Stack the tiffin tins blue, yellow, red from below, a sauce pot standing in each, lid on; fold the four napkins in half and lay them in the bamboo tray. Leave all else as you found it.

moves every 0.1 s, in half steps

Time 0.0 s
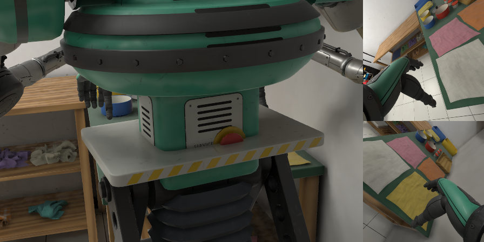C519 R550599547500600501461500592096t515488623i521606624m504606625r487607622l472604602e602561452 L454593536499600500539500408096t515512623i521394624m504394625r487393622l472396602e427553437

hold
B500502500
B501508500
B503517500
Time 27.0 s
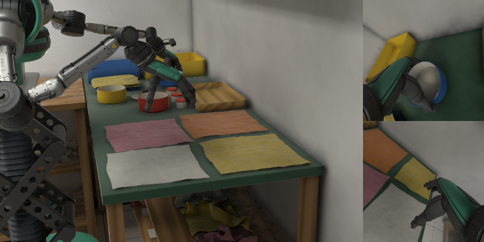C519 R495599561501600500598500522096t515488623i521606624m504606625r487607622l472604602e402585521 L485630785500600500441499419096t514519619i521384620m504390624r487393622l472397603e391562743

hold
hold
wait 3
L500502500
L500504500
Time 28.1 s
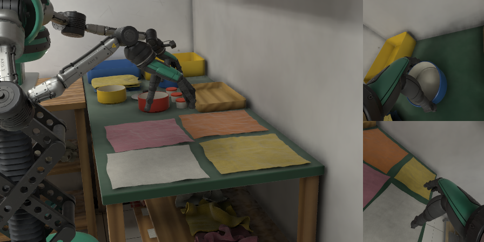C519 R495599561501600500598499522096t515488623i521606624m504606625r487607622l472604602e402585521 L486631785500600500441500419096t514519619i521384620m504390624r487393622l472397603e391563743

L500498500
hold
L500498500
hold
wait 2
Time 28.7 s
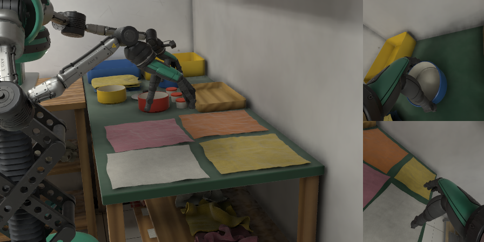C519 R495599561501600500598500522096t515488623i521606624m504606625r487607622l472604602e402585521 L486631785500600500441500419096t514519619i521384620m504390624r487393622l472397603e391563743

Lt497494502i499509503m501506501r501505502
Lt498498501i500503502m500502501r500502501
Lt500500499i500499500m500499500r500499500
Lt500501499i500499499m500499499r500499499l500499499
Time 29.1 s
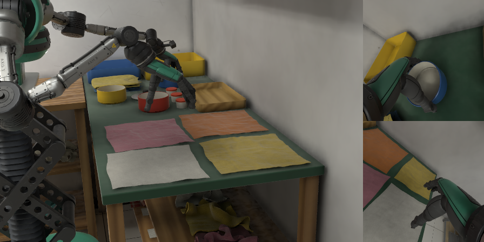C519 R495599561501600500598500522096t515488623i521606624m504606625r487607622l472604602e402585521 L486631785500600500441500419096t515521618i521381618m504388624r487392622l472397603e391563743

L498500499t500501499i499499499m500498498r500498499l500497498
Lt499502499m500497498r500498498
Lt504505498i500494496m500494496r500494496l500493496
Lt500510493i500492492m500489492r500486490l500488491
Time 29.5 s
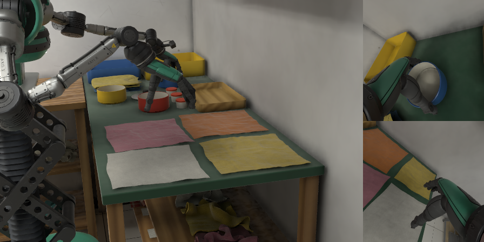C519 R495599561501600500598499522096t515488623i521606624m504606625r487607622l472604602e402585521 L485631785500600500441500419096t517526616i521380617m504384620r487387618l471391599e391563743

Lt501511489i500491489m500489492r501487491
Lt497506493i500493492m500493494r501490492l500493494
Lt499500499i500500498l499495495
Lt499498503i500503503l499496496
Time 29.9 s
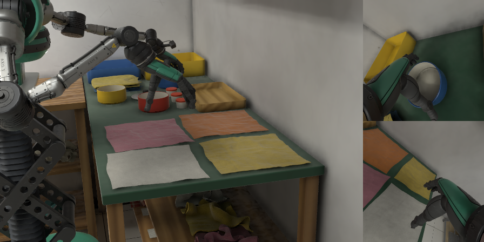C519 R495599561501600500598500522096t515488623i521606624m504606625r487607622l472604602e402585521 L485631785500600500441500419096t515533609i521373609m504375613r488375609l471381590e391563743

hold
Lt500499502
hold
hold
L500488500
